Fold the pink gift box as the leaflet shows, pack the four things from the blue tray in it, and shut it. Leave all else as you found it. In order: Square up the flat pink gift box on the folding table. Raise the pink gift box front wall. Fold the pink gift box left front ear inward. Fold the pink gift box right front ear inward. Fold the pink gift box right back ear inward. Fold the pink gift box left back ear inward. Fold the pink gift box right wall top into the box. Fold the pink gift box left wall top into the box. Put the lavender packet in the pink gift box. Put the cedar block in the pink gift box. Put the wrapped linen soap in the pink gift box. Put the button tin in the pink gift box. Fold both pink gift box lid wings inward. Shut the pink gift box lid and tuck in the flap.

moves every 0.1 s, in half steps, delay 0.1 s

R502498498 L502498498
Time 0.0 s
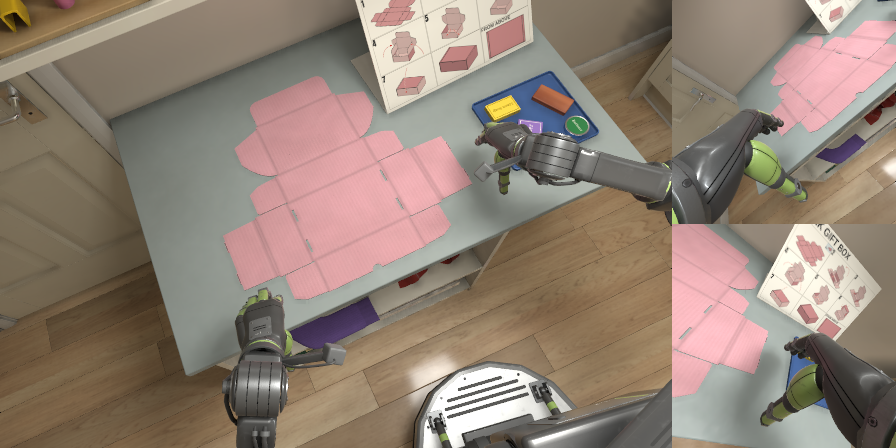C567 R560725373500600500473500596096t515488623i521606624m504606625r487607622l472604602e639702337 L460710288500600499527499404096t515512623i521394624m504394625r487393622l472396602e457712210

R502494498 L502494498
R502486498e498486500 L502484498e500488500
R502472498e500474500 L504472498e500476500
R502460500e500462500 L504460498e500464500
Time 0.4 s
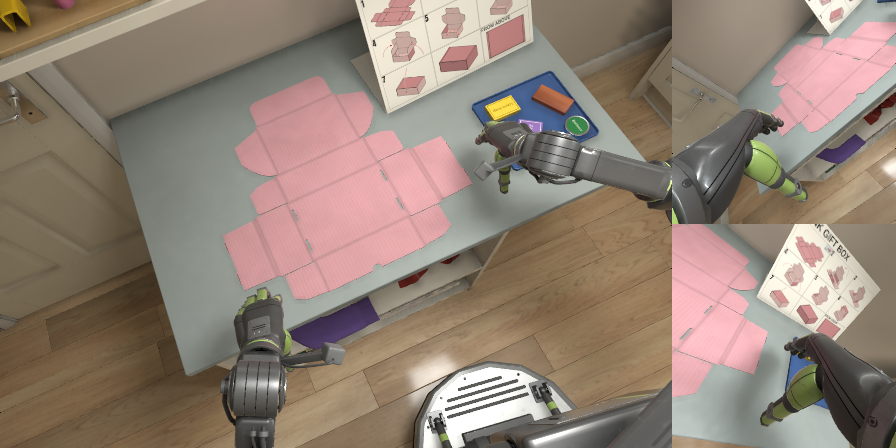C567 R560721373500600500473500596096t515488623i521606624m504606625r487607622l472604602e639699337 L460707288500600499527499404096t515512623i521394624m504394625r487393622l472396602e457709210

R504452500e498456500 L504452500e500456500
R502444498e496450500 L502442500e500446500
R502444498e496450500 L502442498e500448500
R502452498e498454500 L502450498e500456500
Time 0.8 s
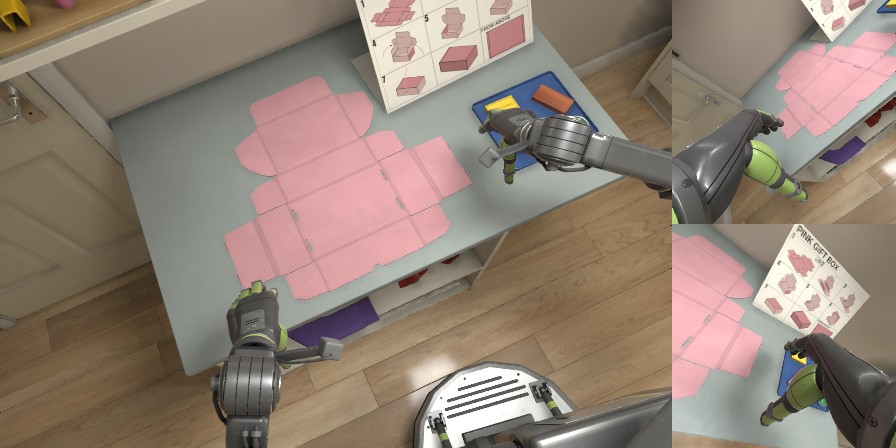C567 R560710373500600500473500596096t515488623i521606624m504606625r487607622l472604602e639688337 L460695288500600499527499404096t515512623i521394624m504394625r487393622l472396602e457698210

R502454498e500454500 L502454498e500458500
R502454498e500454500 L502454498e500458500
R504452498e498454500 L504452498e500456500
R504454498e498458500 L504454498e500456500
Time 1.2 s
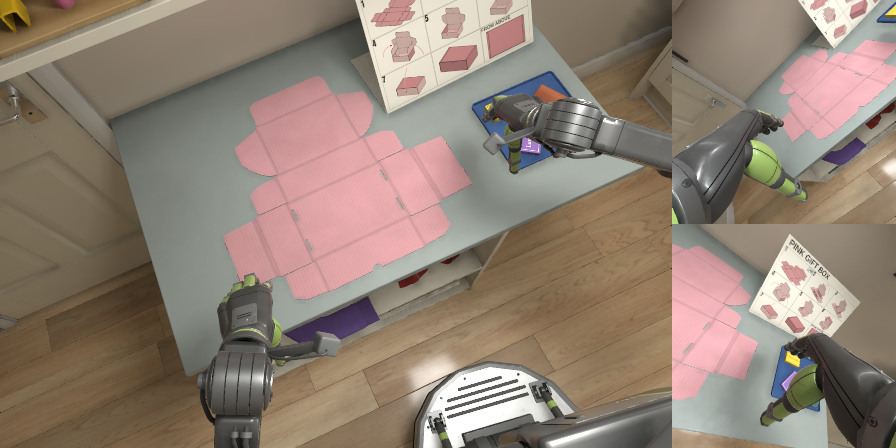C567 R560701373500600500473500596096t515488623i521606624m504606625r487607622l472604602e639678337 L460686288500600499527499404096t515512623i521394624m504394625r487393622l472396602e457688210

R504456498e498460500 L502456498e500460500
R502458498e498460500 L502458498e500462500
R502460498e498460500 L502460498e500464500
R502462498e498462500 L504462498e500464500
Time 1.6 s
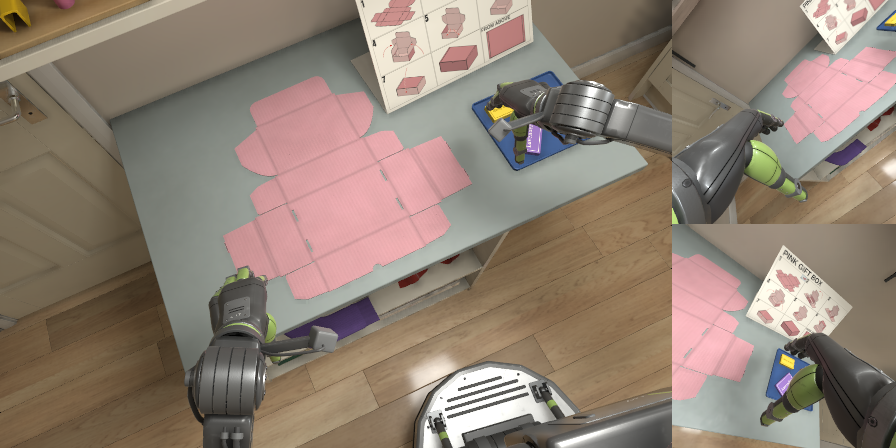C567 R560692373500600500473500596096t515488623i521606624m504606625r487607622l472604602e639670337 L460677288500600499527499404096t515512623i521394624m504394625r487393622l472396602e457679210

R502462498e498464500 L504462498e500466500
R502464498e498466500 L502462498e500466500
R504470498e500470500 L502470498e502472498
R504484498e500480500 L504482498e502486498
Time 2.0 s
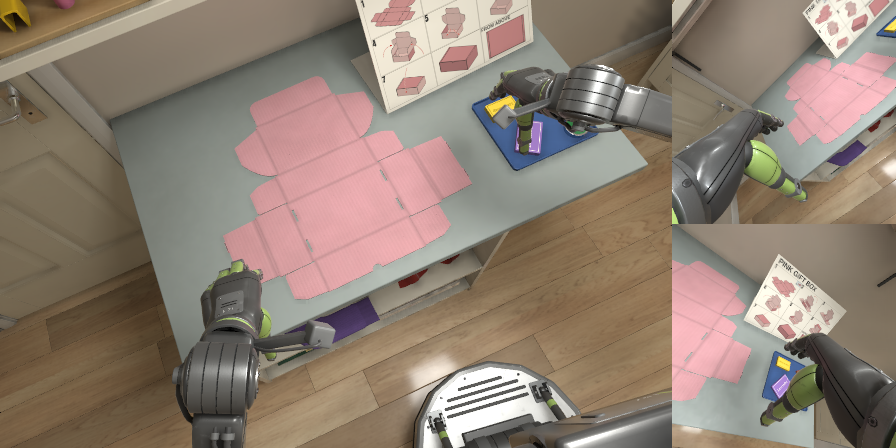C567 R560685373500600500473500596096t515488623i521606624m504606625r487607622l472604602e639662337 L460670288500600499527499404096t515512623i521394624m504394625r487393622l472396602e457672210

hold
hold
R502496498 L502498498
hold
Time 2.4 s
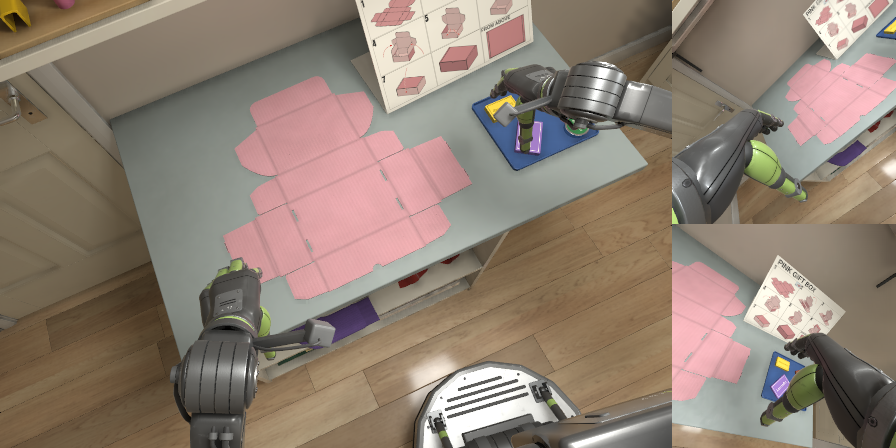C567 R560684373500600500473500596096t515488623i521606624m504606625r487607622l472604602e639661337 L460670288500600499527499404096t515512623i521394624m504394625r487393622l472396602e457672210

hold
B500503501
B499511506
B497523512
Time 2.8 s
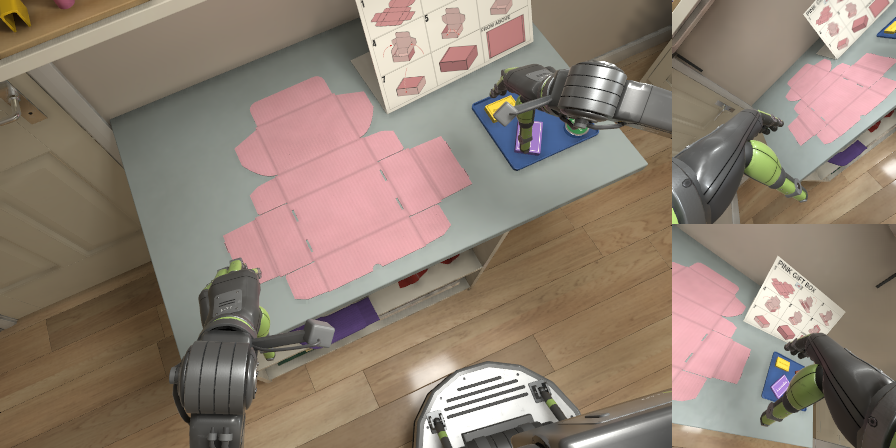C567 R558684372500600500472500596096t515488623i521606624m504606625r487607622l472604602e637661337 L459669287500600499527499404096t515512623i521394624m504394625r487393622l472396602e456672209

B496535517
B495544521
B494549524
B493551526
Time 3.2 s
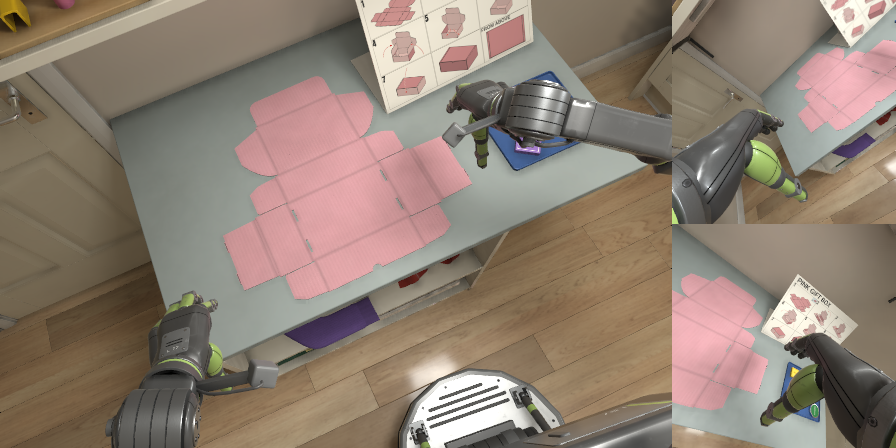C567 R532684363500600500466500594096t515488623i521606624m504606625r487607622l472604602e614661332 L439670272501600499533499406096t515512623i521394624m504394625r487393622l472396602e441672194

B493550525
B494545523
B495537519
B497528514
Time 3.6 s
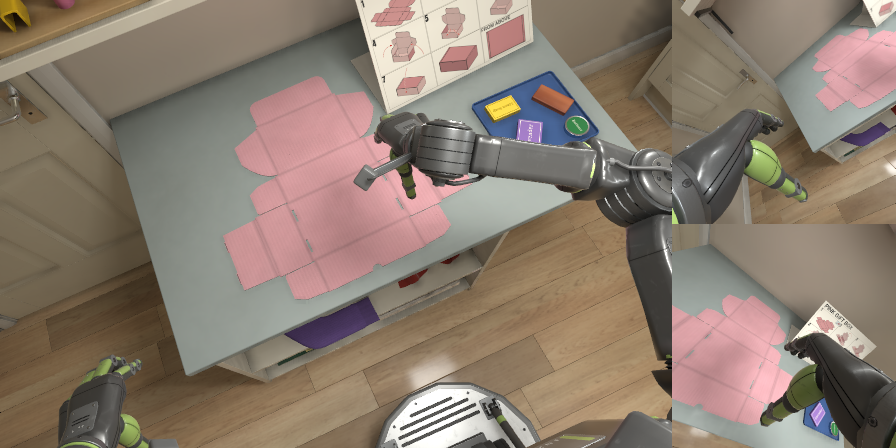C567 R504684350501600500460500592096t515488623i521606624m504606625r487607622l472604602e589661326 L418670252501600500540499408096t515512623i521394624m504394625r487393622l472396602e426671175

B498516508
hold
hold
hold
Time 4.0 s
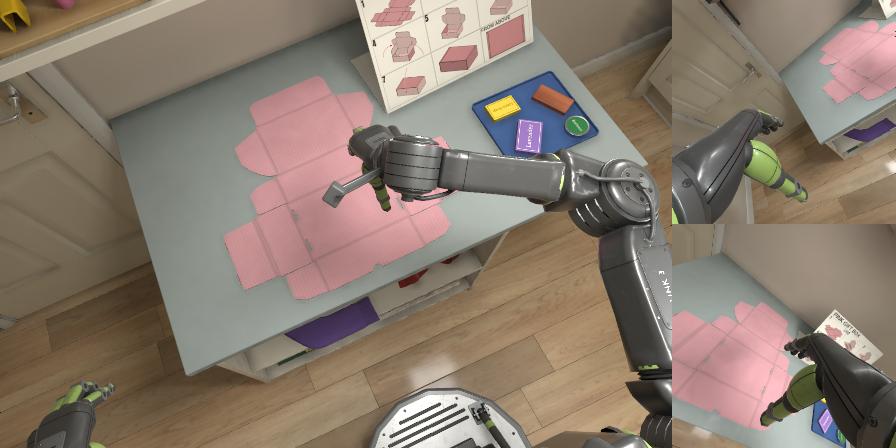C567 R499684347501600500459500591096t515488623i521606624m504606625r487607622l472604602e584661324 L414670249501600500541499409096t515512623i521394624m504394625r487393622l472396602e423671171

hold
hold
hold
hold
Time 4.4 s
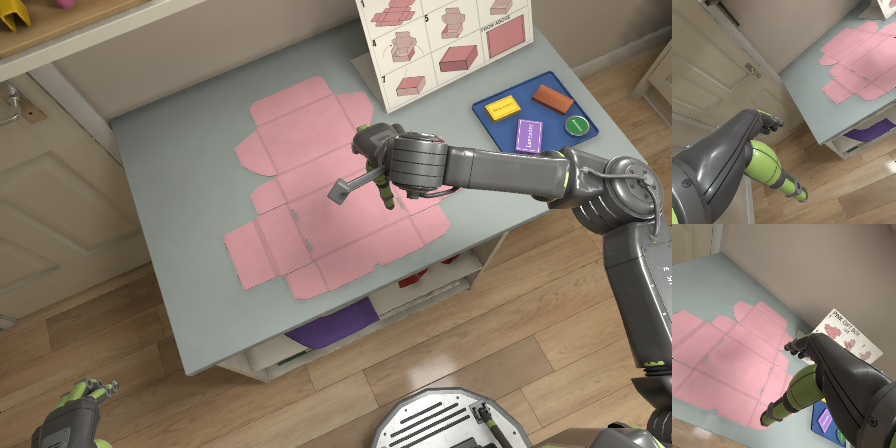C567 R500684347500600500459500591096t515488623i521606624m504606625r487607622l472604602e584661324 L414670249501600500541499409096t515512623i521394624m504394625r487393622l472396602e423672172

hold
hold
hold
hold
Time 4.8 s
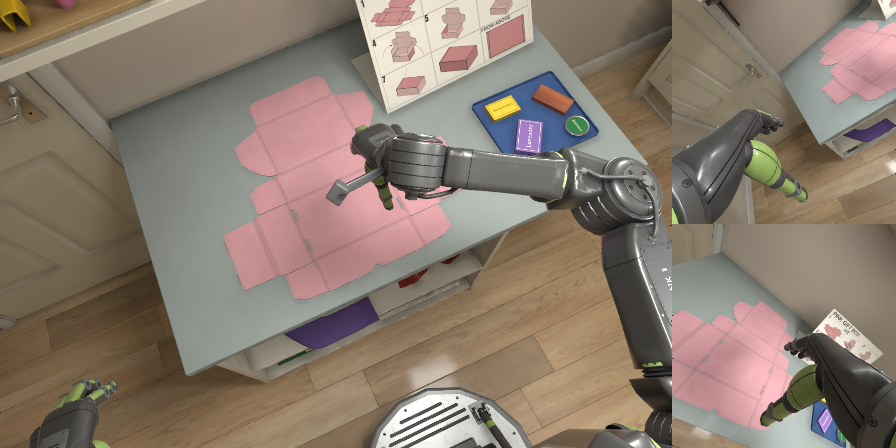C567 R500684348500600500459500591096t515488623i521606624m504606625r487607622l472604602e584661324 L415669249500600499541499409096t515512623i521394624m504394625r487393622l472396602e423672172

R498498496498500502500
R494502492496498504500
R491504488494496508500e502500500
R485506483489494512500e506500500
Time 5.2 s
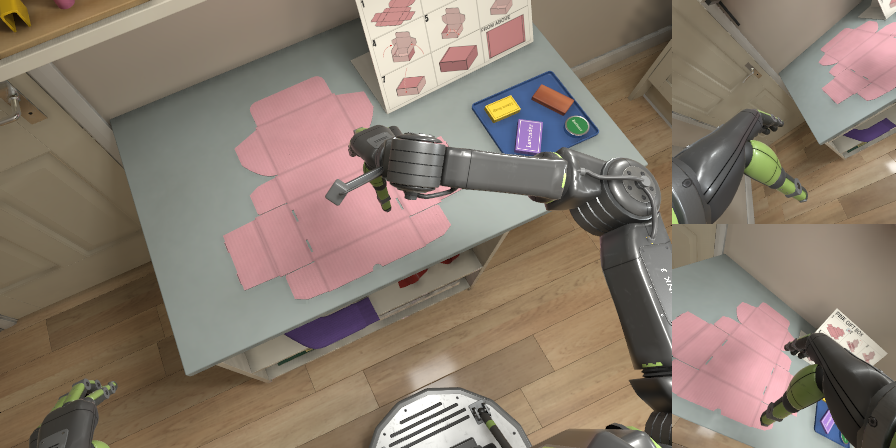C567 R498685346497600497457502590096t515488623i521606624m504606625r487607622l472604602e584662324 L414670249501600499541499409096t515512623i521394624m504394625r487393622l472396602e423672172

R481506477485492515500e506502500
R475508471479492519500e508510500
R470506465475492525500e504510502
R466504460471492529500e510510502
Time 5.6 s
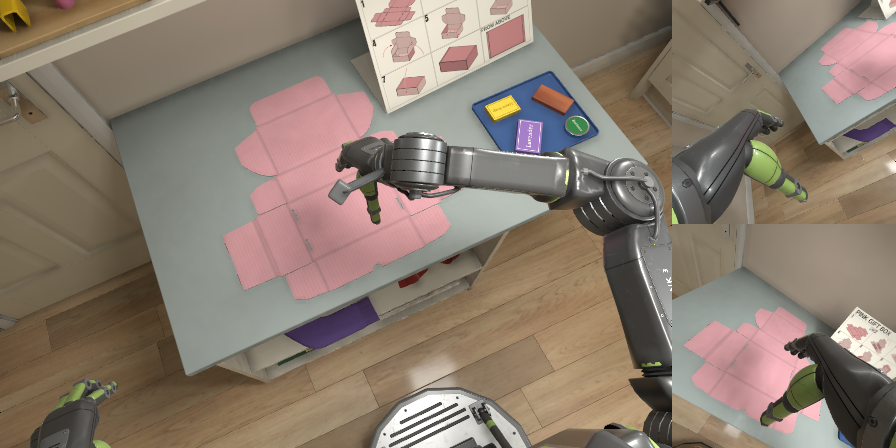C567 R492687339484597482451509587096t515488623i521606624m504606625r487607622l472604602e586663324 L415669249501600500541499409096t515512623i521394624m504394625r487393622l472396602e423672172

R464498454467492530500e508512502
R462494450462494534500e508512502
R460480446456496538500e514512503 Le500500498
R464472446452498542500e516516501 Le500498500
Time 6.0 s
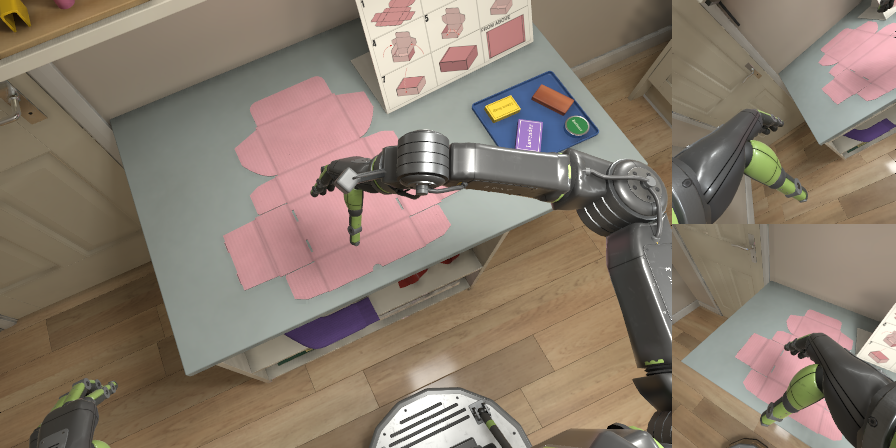C567 R482685328464581455444520580096t515488623i521606624m504606625r487607622l472604602e588665325 L415669249500600500541499409096t515512623i521394624m504394625r487393622l472396602e423672171

R466462450446502544500e516520503
R470444459442504545500e518514503
R473434471436508547500e518516501
R481426487432514549500e518522501
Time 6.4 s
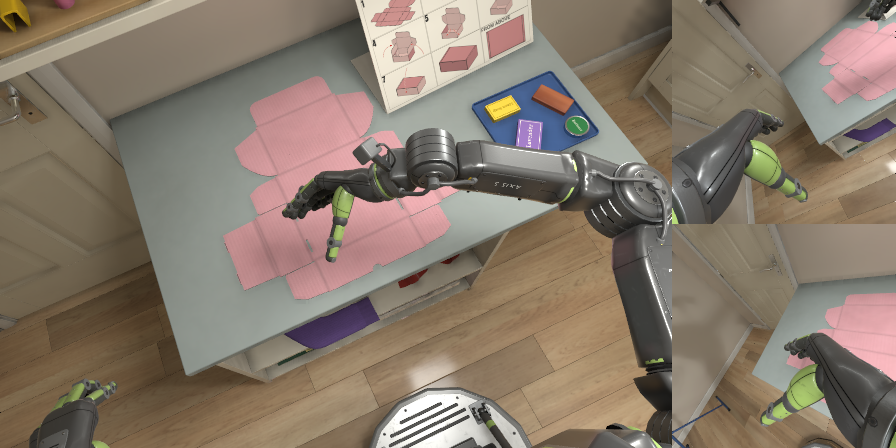C567 R474673318441539429437533570096t515488623i521606624m504606625r487607622l472604602e592669325 L415669249501600499541499409096t515512623i521394624m504394625r487393622l472396602e423672171

R488416507428520549500e518516501
R499418532424524548500e518516501
R509418557418528548500e522520499
R520430581416532546500e518522499
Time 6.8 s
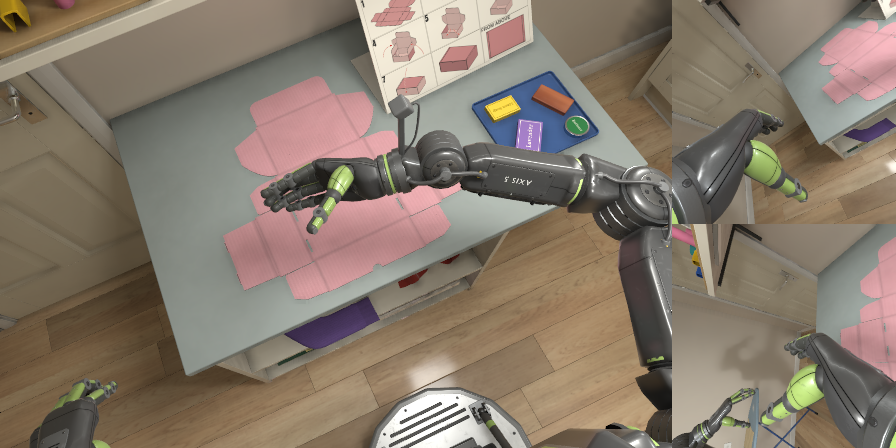C567 R472653324426475437434548558096t515488623i521606624m504606625r487607622l472604602e597672325 L415669249501600499541499409096t515512623i521394624m504394625r487393622l472396602e423672171

R531444606414538544500e518518499
R544470626410542540500
R560494639408546538500
R573524644410550534500e520518497
